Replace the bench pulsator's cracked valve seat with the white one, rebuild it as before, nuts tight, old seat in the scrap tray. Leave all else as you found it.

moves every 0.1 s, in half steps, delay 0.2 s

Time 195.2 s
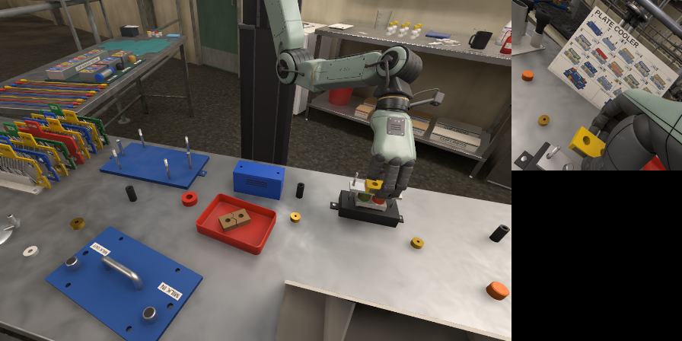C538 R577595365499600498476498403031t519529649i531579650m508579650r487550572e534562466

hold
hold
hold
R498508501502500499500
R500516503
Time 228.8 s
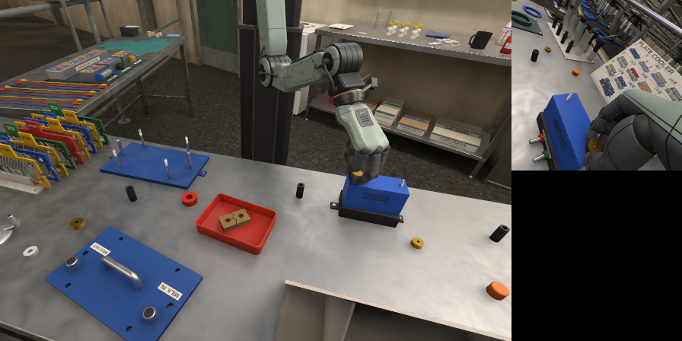C538 R565596373500600499526499403015t519536648i532570650m507571649r487550569e520568476

R500500503500568500500
R500500503501572502500
R498500501501576502500t507520494i496486495r500501500
R498500501501578502500
R500500503501580502500
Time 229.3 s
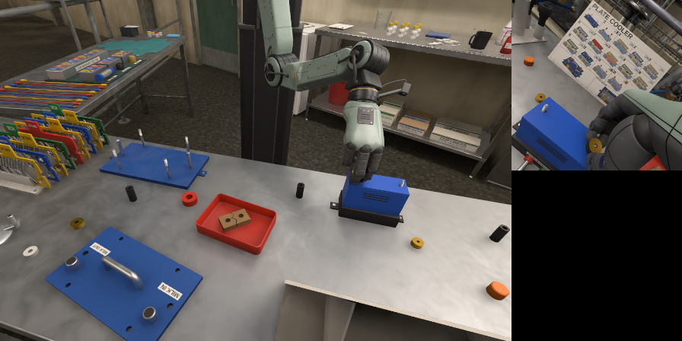C538 R565596373500600500467500406014t515537647i532569650m508571649r486551567e528566473

R500500503500580500500t509520493m499489495
R500500503500558500500
R498500504501526502500t510520494
hold
hold
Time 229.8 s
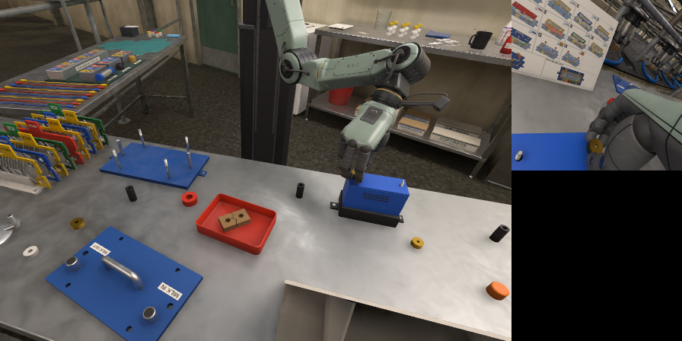C538 R565596373500600499422499438013t515538647i532567649m507572649r486552567e537560464

Rt510518495i496488496m500489496
Rt504508498i498495498m500495498
Rt499500500i500500499m499500500
Rt500499500i500500499m500501500
Ri500501500
Rt500499500m500501500
Rt500498500i500501500m500502500
